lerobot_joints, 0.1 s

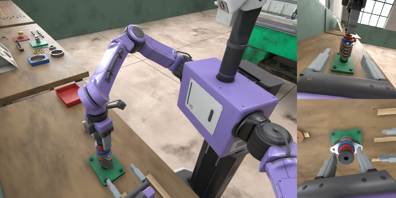R joints 124 14 60 82 -25 -93 60, 524 -33 169, 0 0 -100, -39 92 0, 54. L joints 86 66 66 112 41 -40 52, 490 93 110, 28 -96 0, -96 -28 0, 83. Torso joints 744. Base. Camera 566 435 718, -33 -71 -62, -92 39 4
{"right_j1.pos": 124.4, "right_j2.pos": 13.7, "right_j3.pos": 60.4, "right_j4.pos": 81.7, "right_j5.pos": -25.3, "right_j6.pos": -93.5, "right_j7.pos": 60.1, "right_grip.pos": 57, "left_j1.pos": 86.3, "left_j2.pos": 65.8, "left_j3.pos": 65.5, "left_j4.pos": 111.6, "left_j5.pos": 40.6, "left_j6.pos": -40.2, "left_j7.pos": 52.0, "left_grip.pos": 88, "t1.pos": 744.3, "forward.pos": 0.0, "left.pos": 0.0, "turn_left.pos": 0.0}

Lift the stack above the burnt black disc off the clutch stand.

{"right_j1.pos": 131.1, "right_j2.pos": 9.3, "right_j3.pos": 50.8, "right_j4.pos": 81.9, "right_j5.pos": -17.9, "right_j6.pos": -86.5, "right_j7.pos": 95.2, "right_grip.pos": 57, "left_j1.pos": 86.2, "left_j2.pos": 65.8, "left_j3.pos": 65.5, "left_j4.pos": 111.6, "left_j5.pos": 40.6, "left_j6.pos": -40.2, "left_j7.pos": 52.0, "left_grip.pos": 88, "t1.pos": 744.7, "forward.pos": 0.1, "left.pos": 0.0, "turn_left.pos": 0.0}
